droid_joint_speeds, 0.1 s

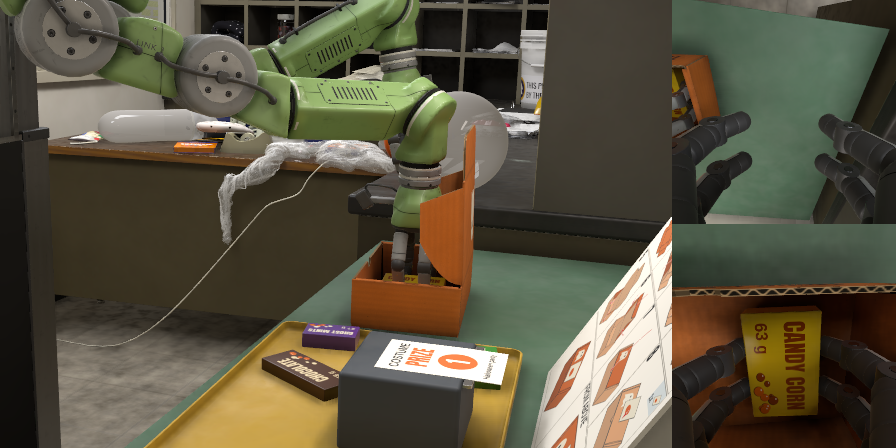R joints -40 29 32 26 35 -103 -20, 504 174 23, 0 7 -100, -2 100 7, 50, tips 19 -34 146, 18 32 146, -18 33 146, -18 -33 146. L joints 27 -25 82 63 59 -140 -60, 465 370 176, 21 0 -98, -2 100 0, 53, tips 18 34 147, 18 -34 147, -18 -35 146, -18 35 146. Torso joints 712. Base. Camera 669 -995 369, -23 95 -22, 97 24 3

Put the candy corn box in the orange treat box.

[0.00, 0.00, 0.00, 0.00, 0.00, 0.00, 0.00, 0.60, 0.000, -0.022, 0.000, 0.000, 0.021, 0.000, 0.000, 0.021, 0.000, 0.000, -0.022, 0.000, 0.00, 0.00, 0.00, 0.00, 0.00, 0.00, 0.00, 0.58, 0.000, 0.000, 0.000, 0.000, 0.000, 0.000, 0.000, 0.000, 0.000, 0.000, 0.000, 0.000, 0.000, 0.000, 0.000, 0.00]
